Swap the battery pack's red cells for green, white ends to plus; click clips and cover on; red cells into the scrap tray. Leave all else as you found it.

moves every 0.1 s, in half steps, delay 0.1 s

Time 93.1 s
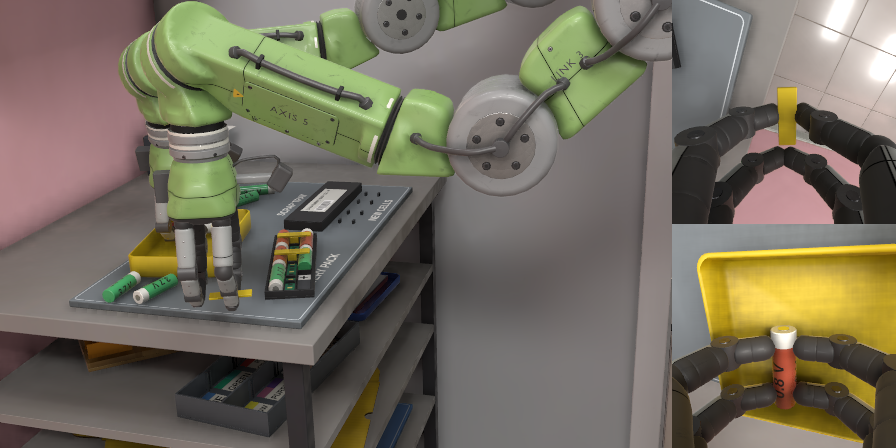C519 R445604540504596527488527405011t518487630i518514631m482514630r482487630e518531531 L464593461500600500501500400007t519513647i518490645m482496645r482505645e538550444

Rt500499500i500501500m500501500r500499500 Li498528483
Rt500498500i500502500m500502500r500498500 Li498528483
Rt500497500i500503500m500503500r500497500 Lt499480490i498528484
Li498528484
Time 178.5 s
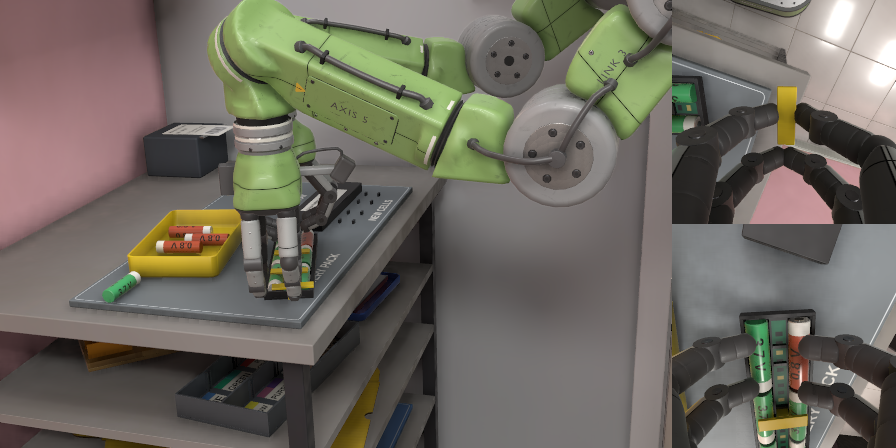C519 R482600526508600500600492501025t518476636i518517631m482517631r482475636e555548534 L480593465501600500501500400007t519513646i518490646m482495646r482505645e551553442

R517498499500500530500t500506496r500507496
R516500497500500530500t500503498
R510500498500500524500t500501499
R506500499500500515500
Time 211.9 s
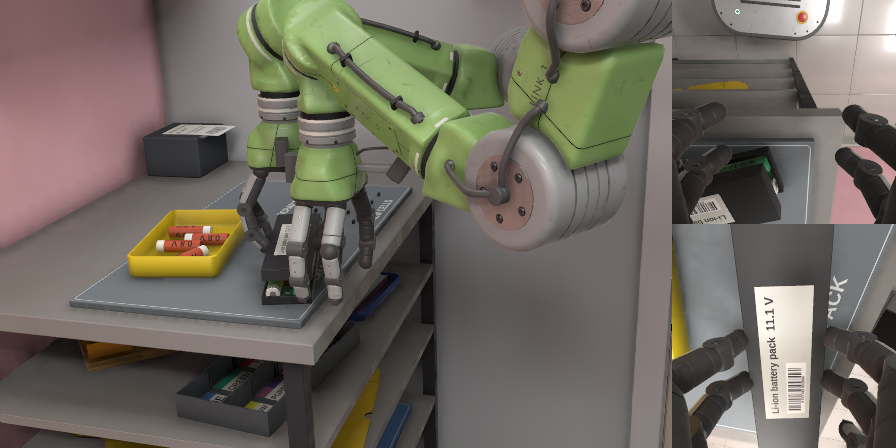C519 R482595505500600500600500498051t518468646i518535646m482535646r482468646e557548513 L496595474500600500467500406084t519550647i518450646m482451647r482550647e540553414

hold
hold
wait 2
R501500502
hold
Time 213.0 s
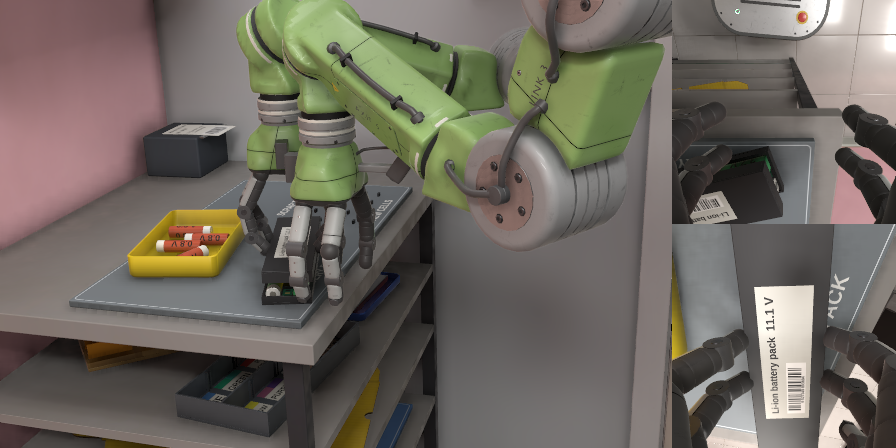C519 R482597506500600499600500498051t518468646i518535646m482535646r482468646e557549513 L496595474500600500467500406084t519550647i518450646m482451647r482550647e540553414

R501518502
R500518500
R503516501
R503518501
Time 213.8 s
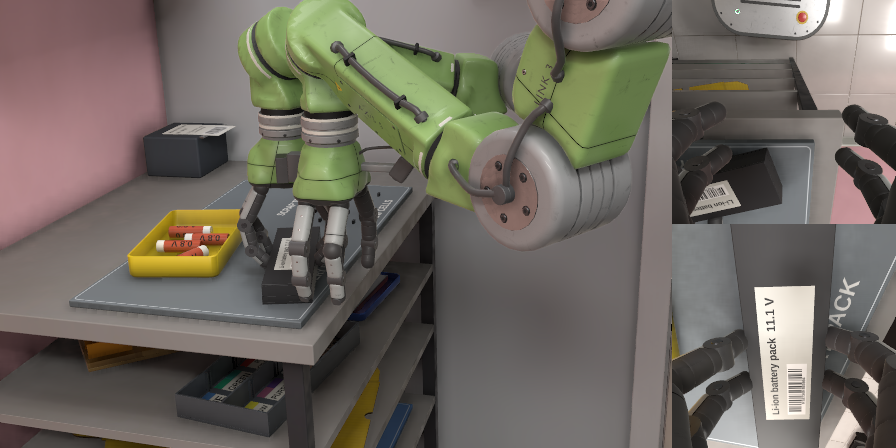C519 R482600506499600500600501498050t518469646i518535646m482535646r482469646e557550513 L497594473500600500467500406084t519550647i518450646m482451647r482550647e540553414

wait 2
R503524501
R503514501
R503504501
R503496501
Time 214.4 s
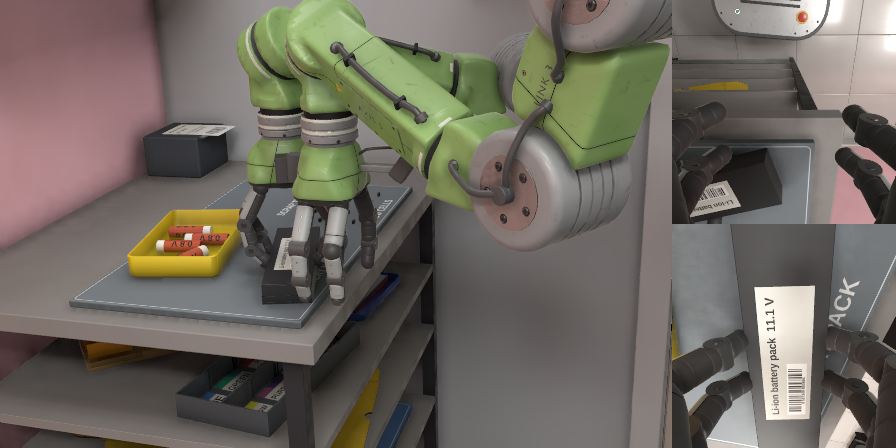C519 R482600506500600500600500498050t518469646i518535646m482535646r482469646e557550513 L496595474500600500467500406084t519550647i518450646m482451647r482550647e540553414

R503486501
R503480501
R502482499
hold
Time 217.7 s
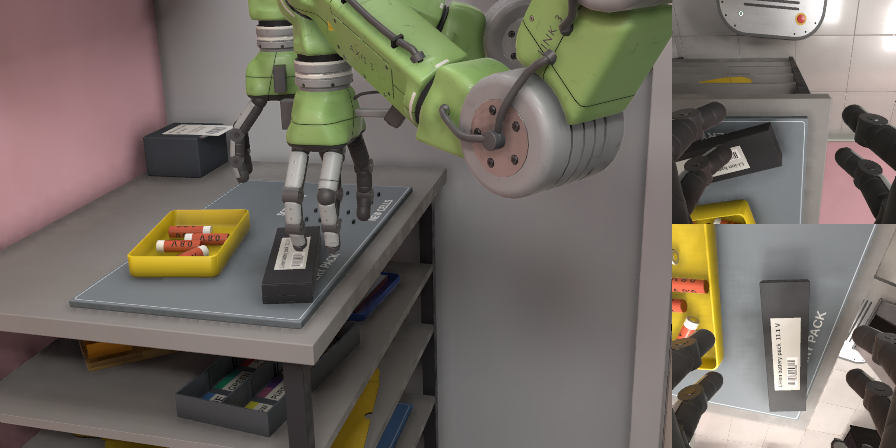C519 R482576519500600499600500498100t518442647i518558647m482557647r482442647e555539515 L496580474500600500467500406084t519550647i518450646m482451647r482550647e539543415

hold
hold
hold
hold
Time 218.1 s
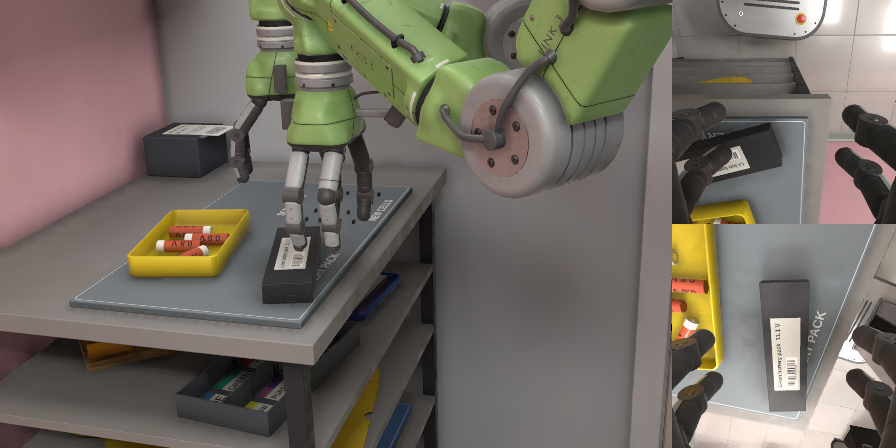C519 R482576519500600499600500498100t518442647i518558647m482557647r482442647e555539515 L496580474500600500467500406084t519550647i518450646m482451647r482550647e539543415

hold
hold
hold
hold
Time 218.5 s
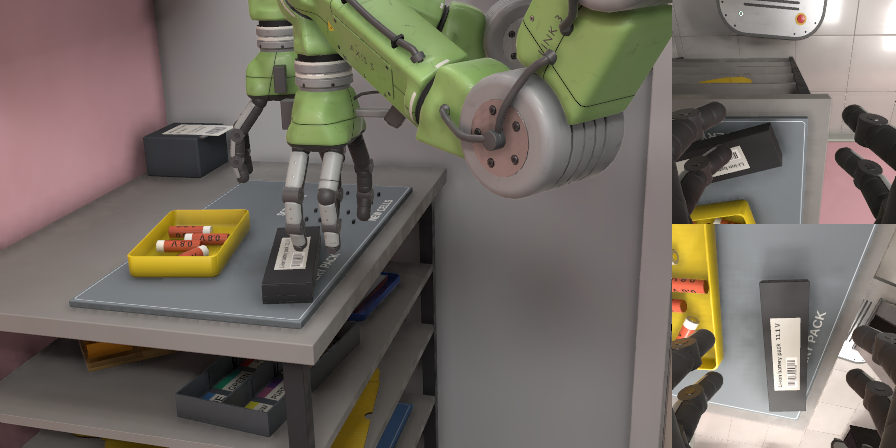C519 R482576519500600499600500498100t518442647i518558647m482557647r482442647e555539515 L496580474500600500467500406084t519550647i518450646m482451647r482550647e539543415

done
